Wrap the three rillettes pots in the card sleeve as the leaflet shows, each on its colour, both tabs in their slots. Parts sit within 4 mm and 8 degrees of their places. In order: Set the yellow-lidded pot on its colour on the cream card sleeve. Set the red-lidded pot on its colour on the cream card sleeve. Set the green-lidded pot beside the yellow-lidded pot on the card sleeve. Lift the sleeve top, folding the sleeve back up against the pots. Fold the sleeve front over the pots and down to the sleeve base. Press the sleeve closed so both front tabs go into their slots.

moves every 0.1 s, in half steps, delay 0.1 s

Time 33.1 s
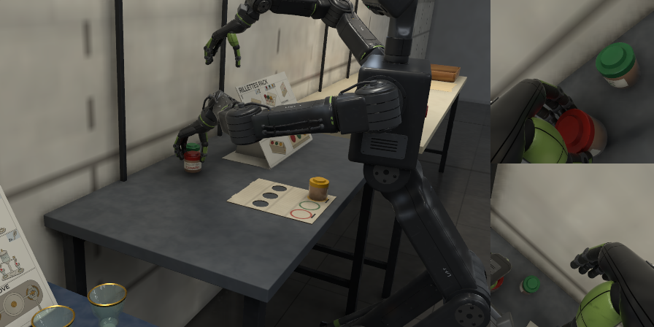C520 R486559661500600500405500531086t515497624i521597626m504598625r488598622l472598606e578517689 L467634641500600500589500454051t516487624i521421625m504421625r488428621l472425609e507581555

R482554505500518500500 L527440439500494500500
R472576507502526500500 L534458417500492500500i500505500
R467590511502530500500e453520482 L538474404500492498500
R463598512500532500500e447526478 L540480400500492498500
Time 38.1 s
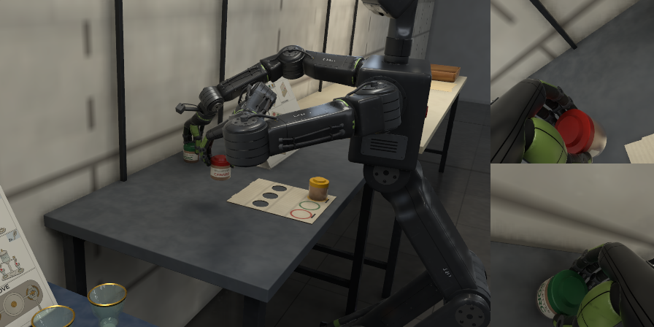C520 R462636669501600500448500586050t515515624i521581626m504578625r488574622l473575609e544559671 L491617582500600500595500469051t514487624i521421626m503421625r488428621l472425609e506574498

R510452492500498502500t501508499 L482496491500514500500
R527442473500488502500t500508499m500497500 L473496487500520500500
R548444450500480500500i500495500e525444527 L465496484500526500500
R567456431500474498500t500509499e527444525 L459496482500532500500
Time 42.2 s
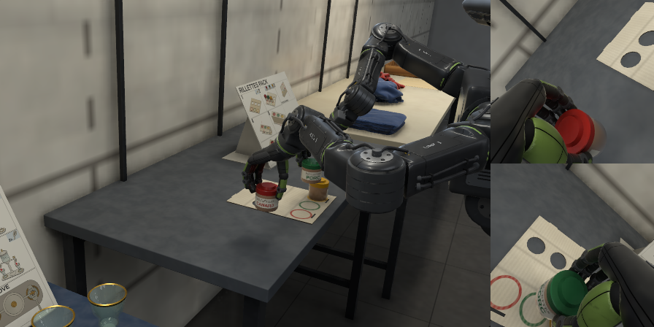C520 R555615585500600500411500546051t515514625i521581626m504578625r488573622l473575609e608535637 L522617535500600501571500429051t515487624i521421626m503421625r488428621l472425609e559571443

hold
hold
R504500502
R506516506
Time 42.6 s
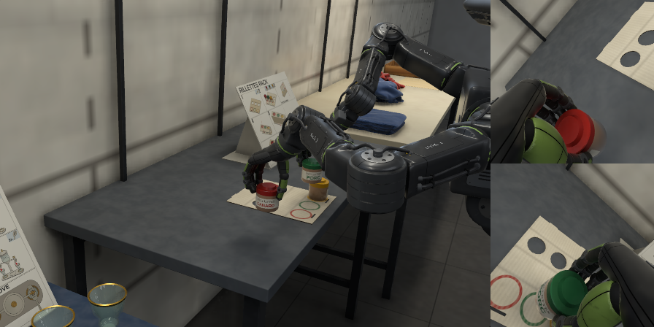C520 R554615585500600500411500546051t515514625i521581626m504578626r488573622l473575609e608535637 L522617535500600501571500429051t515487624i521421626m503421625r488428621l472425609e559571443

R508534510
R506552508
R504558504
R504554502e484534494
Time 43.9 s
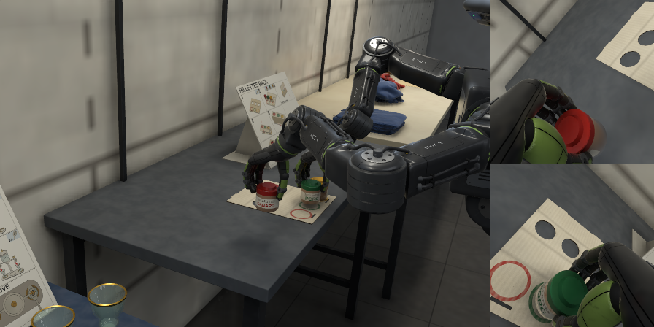C520 R555632586500600500411500546051t515514625i521581626m504578625r488573622l473575609e604545636 L522617535500600501571500429051t515487624i521421626m503421625r488428621l472425609e559571443

R502520500
R502514500
hold
R504500502
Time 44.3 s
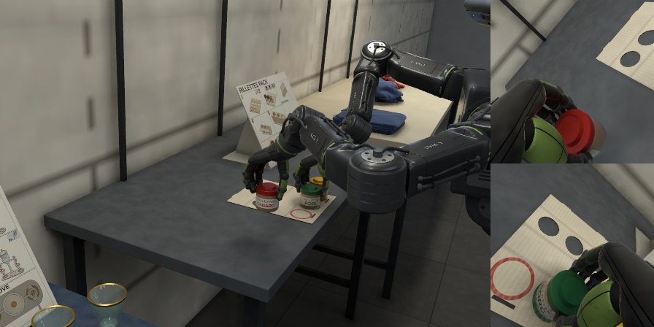C520 R555636586500600500411500546051t515514625i521581626m504578625r488573622l473575609e603548636 L522617535500600501571500429051t515487624i521421626m503421625r488428621l472425609e559571443

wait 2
Rt500507499m500498499
Rt500502500i500499500m500499500
R502498500t500499500i500501500m500501500r500501500l500501500
R502494500t500497500i500503500m500503500r500504500l500504500
R502478500t500495500i500505500m500505500r500506500l500506500
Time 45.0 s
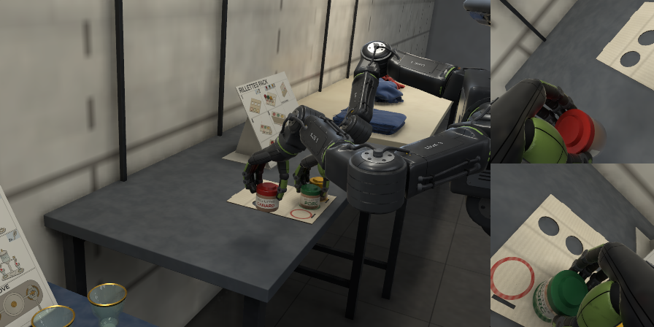C520 R555636586500600500411500546053t515512624i521582626m504579625r488574622l472576609e603548636 L522617535500600501571500429051t515487624i521421626m503421625r488428621l472425609e559571443

R502458502500498500500t500483500i500516500m500518500r500516501l500520497
R502442510500494500500m500517500r500516500l500519496e524458514
R502436520500486500500t500490499i500508499r500516499e538452526
R500456532500476500500m500503500l500503499e548470540
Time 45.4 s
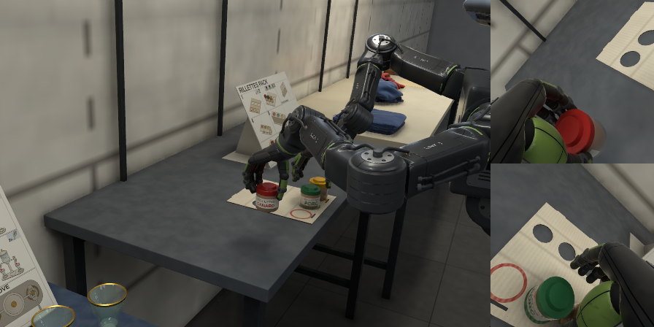C520 R555626587500600500410500543085t515496625i521597626m504596625r488591622l472596606e605543638 L522617535500600501571500429051t515487624i521421626m503421625r488428621l472425609e559571443

R500482544500468500500e554490548 L504496504
R500498548498464500500r500502500l500501500e558510552 L514502518500496500500
R500500550498462500500e562522554 L528506534500492500500
R498500550500464500500e558518546 L544510554500486500500
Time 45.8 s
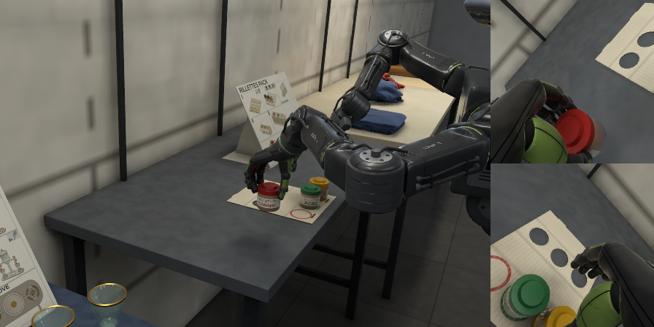C520 R554623596500600500402500520087t515496624i521597625m504597626r488598621l472598606e617540647 L524618537500600501572500431051t515487624i521421626m503421625r488428621l472425609e558571444

R500500548500464500500e554518538 L551512566498482500500
R500498548500464500500e552520534 L559516576498482500500
R500498548498464500500e550520530 L563516580500480502500
R498498548498464502500e544518524 L565518582500480502500
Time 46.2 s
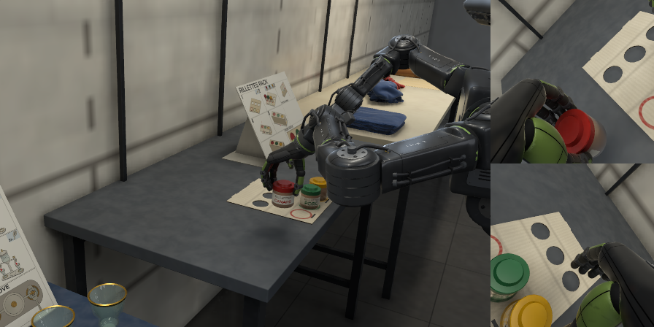C520 R554623607501600500400501493087t515496624i521597625m504597626r488598621l472598606e629544656 L535621552500600500580500440051t515487624i521421626m503421625r488428621l472425609e553575457

R498498546500464502500e538518520 L563520580500480500500
R498498546502464500500e526520514 L551526566500482500500
R498498546502464500500 L540536548500486500500
R498498546500464502500 L524538526
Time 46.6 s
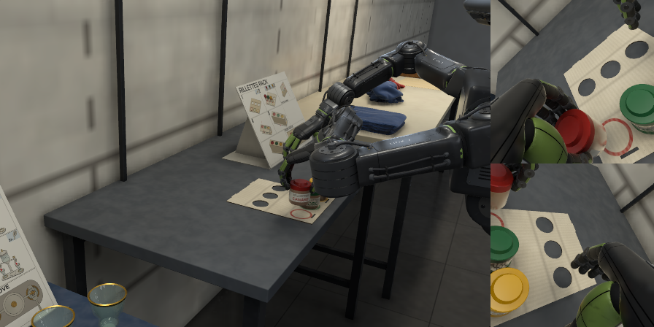C520 R553623617501600500405501467087t515496624i521597625m504597626r488598621l472598606e637548661 L547627568500600500588500452051t515487624i521421626m503421625r488428621l472425609e549581479

R496498546500462502500 L510536508500498500500
R498498544502462500500 L502520500
R498498544502462500500
R498498546500464500500
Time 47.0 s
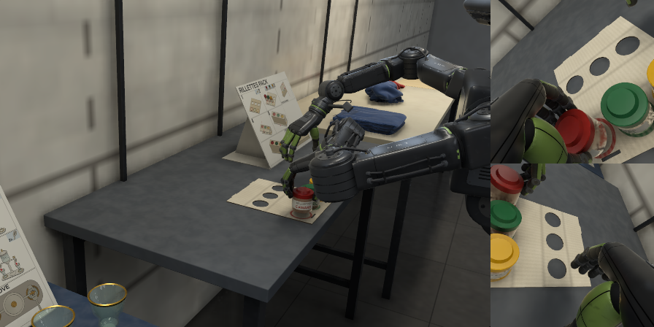C520 R552623627500600500418500443087t515496624i521597625m504597626r488598621l472598606e640553663 L549633570500600500589500454051t515487624i521421626m503421625r488428621l472425609e550586484

R500498546500464500500
R498496544500462500500
R498498542500462500500
R498498540502466500500e470512488
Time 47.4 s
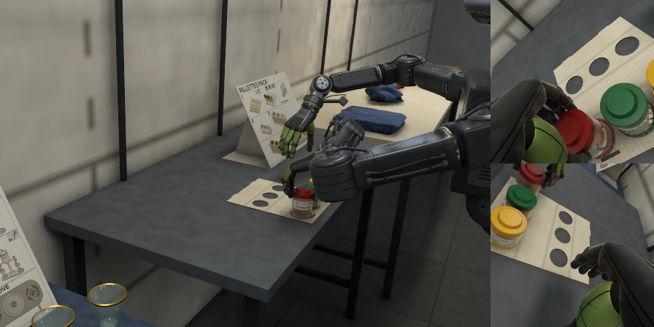C520 R551623638500600499436499423087t515496624i521597625m504597626r488598621l472598606e638559662 L549633571500600500589500454051t515487624i521421626m503421625r488428621l472425609e550586484

R498498536502470500500e466508488
R498496526502478500500e470504488
R500496518500484500500
hold
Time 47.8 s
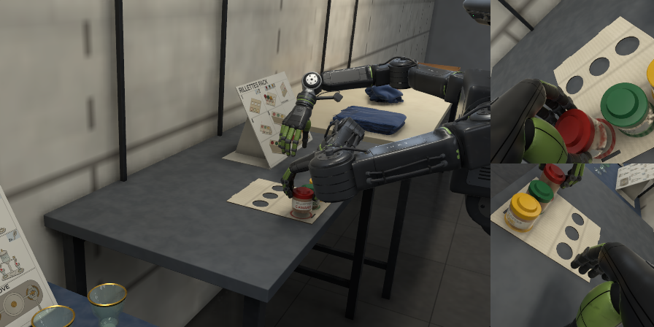C520 R550623645500600500452500412087t515496624i521597625m504597626r488598621l472598606e632561660 L549633570500600500589500454051t515487624i521421626m503421625r488428621l472425609e550586484

hold
hold
R502498498
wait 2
L500498496
R500498496
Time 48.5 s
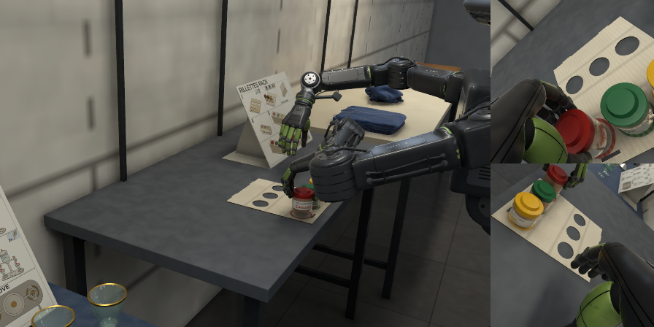C520 R550623646500600499454499411087t515496624i521597625m504597626r488598621l472598606e631561660 L549633570500600500589500454051t515487624i521421626m503421625r488428621l472425609e550586484

hold
R502496496 L502496496
hold
hold
L502504502
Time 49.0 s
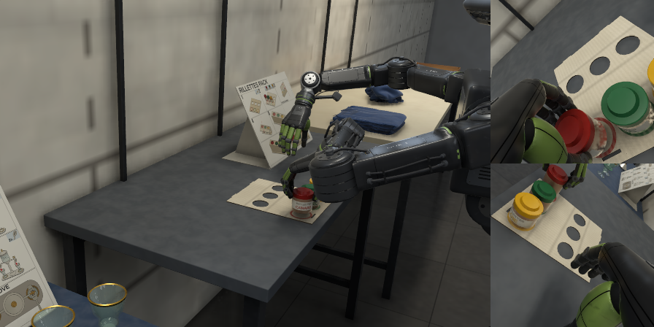C520 R550623646500600500454500411087t515496624i521597625m504597626r488598621l472598606e631561660 L549633570500600500589500454051t515487624i521421626m503421625r488428621l472425609e550586484

L502512506
L502514506
L502510502
L502508498
